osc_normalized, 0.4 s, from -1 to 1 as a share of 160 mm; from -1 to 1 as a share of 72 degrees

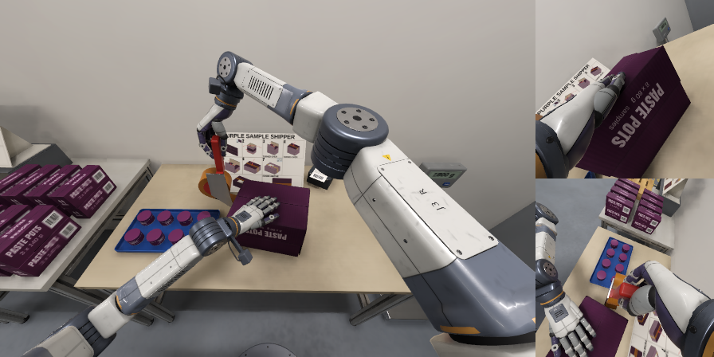R 575 151 380, -28 -17 -94, 13 97 -22, 18, tips 11 35 124, 19 65 125, 4 69 123, -12 63 121, -28 65 110. L 474 28 143, 27 -24 -93, -71 60 -36, 30, tips 56 -104 74, 28 -144 97, 5 -154 101, -17 -145 97, -40 -123 85. Base. Head 0 43. Camera 131 4 689, 73 0 -68, 0 -100 0

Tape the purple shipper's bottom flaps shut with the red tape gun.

[0.000, 0.000, 0.000, 0.000, 0.000, 0.000, 0.95, 0.010, 0.001, 0.001, 0.006, 0.005, 0.008, 0.000, -0.005, 0.005, 0.000, 0.000, 0.000, 0.000, 0.000, 0.000, 0.000, 0.000, 0.000, 0.000, 0.000, 0.000, 0.68, 0.000, 0.000, 0.000, -0.005, -0.001, -0.005, -0.001, 0.005, 0.006, 0.000, 0.000, 0.000, 0.000, 0.000, 0.000, 0.000, 0.000, 0.000, 0.000, 0.000]
